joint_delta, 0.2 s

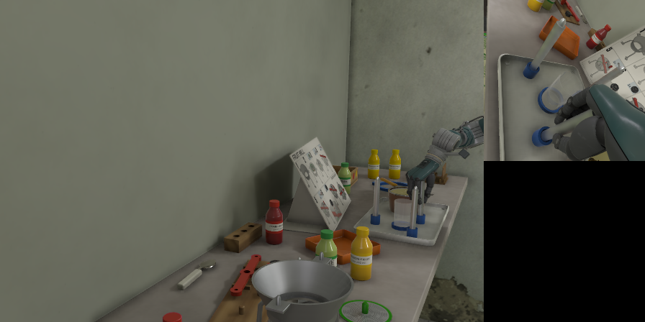R joints 58 27 -81 112 40 -63 35, 444 100 82, 1 0 -100, 64 77 1, 9, tips 15 32 124, 24 56 124, 6 55 123, -10 43 56, -22 42 51. Torso joints 732. Base. Camera 217 1755 540, 48 -86 -20, -88 -48 -1

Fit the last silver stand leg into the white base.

R493501495493500504498491t501505499i499498500m500498500r500500500l500500500 T499 B500500500
